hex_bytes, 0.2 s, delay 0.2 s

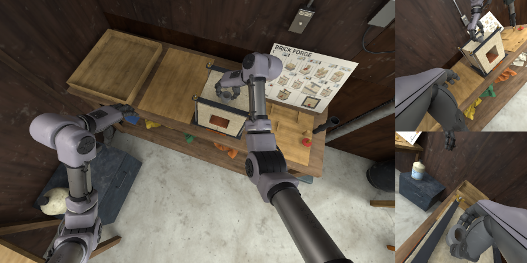R 125 639 422, 0 100 0, -94 0 34, 40, tips 16 18 124, 23 73 125, 5 73 125, -12 43 55, -28 40 51. L -271 573 234, 0 100 0, -50 0 -87, 96, tips 15 25 117, 27 -118 116, 5 -119 117, -17 -119 114, -42 -113 95. Base. Head 0 68. Camera 934, 0 93 37, 100 0 0

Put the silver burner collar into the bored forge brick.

80180084E800800800BCE800800800800800800800800800800800800800800800800800800800800800000800800800800800800800800800800800800800800800800800800800800
